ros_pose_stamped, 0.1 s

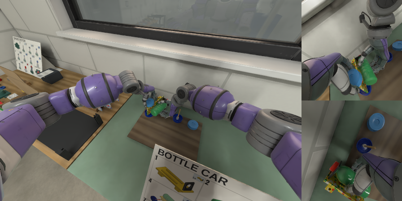R 583 69 62, 33 81 -47, -23 -42 -88, 43, tips 15 18 124, 20 75 125, 4 76 125, -12 75 122. L 553 138 122, 3 -3 -100, -94 34 -4, 50, tips 15 -13 124, 24 -77 125, 6 -78 125, -11 -43 56. Base. Camera 132 20 566, 69 18 -71, 25 -97 0
right_pose: {position: {x: 0.5832, y: 0.0688, z: 0.0621}, orientation: {x: -0.838, y: 0.189, z: -0.085, w: 0.505}}
right_gripper: {position: 0.0430}
right_thumb: {thumb_x: 0.0149, thumb_y: 0.0176, thumb_z: 0.1240}
right_index: {index_x: 0.0204, index_y: 0.0754, index_z: 0.1254}
right_middle: {middle_x: 0.0040, middle_y: 0.0758, middle_z: 0.1254}
right_ring: {ring_x: -0.0120, ring_y: 0.0754, ring_z: 0.1217}
left_pose: {position: {x: 0.5528, y: 0.1375, z: 0.1223}, orientation: {x: -0.573, y: 0.819, z: -0.019, w: 0.005}}
left_gripper: {position: 0.0495}
left_thumb: {thumb_x: 0.0152, thumb_y: -0.0131, thumb_z: 0.1244}
left_index: {index_x: 0.0236, index_y: -0.0772, index_z: 0.1254}
left_middle: {middle_x: 0.0061, middle_y: -0.0780, middle_z: 0.1253}
left_ring: {ring_x: -0.0107, ring_y: -0.0427, ring_z: 0.0555}
base: {forward: 0.0000, left: 0.0000, turn_left: 0.000}

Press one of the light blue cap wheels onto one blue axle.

right_pose: {position: {x: 0.5831, y: 0.0688, z: 0.0624}, orientation: {x: -0.837, y: 0.189, z: -0.085, w: 0.506}}
right_gripper: {position: 0.0278}
right_thumb: {thumb_x: 0.0171, thumb_y: 0.0597, thumb_z: 0.1080}
right_index: {index_x: 0.0200, index_y: 0.0519, index_z: 0.1191}
right_middle: {middle_x: 0.0051, middle_y: 0.0611, middle_z: 0.1206}
right_ring: {ring_x: -0.0114, ring_y: 0.0668, ring_z: 0.1200}
left_pose: {position: {x: 0.5549, y: 0.1372, z: 0.1213}, orientation: {x: -0.576, y: 0.817, z: -0.015, w: 0.007}}
left_gripper: {position: 0.0339}
left_thumb: {thumb_x: 0.0192, thumb_y: -0.0631, thumb_z: 0.1064}
left_index: {index_x: 0.0216, index_y: -0.0512, index_z: 0.1184}
left_middle: {middle_x: 0.0061, middle_y: -0.0540, middle_z: 0.1173}
left_ring: {ring_x: -0.0103, ring_y: -0.0424, ring_z: 0.0559}
base: {forward: 0.0000, left: -0.0001, turn_left: 0.000}
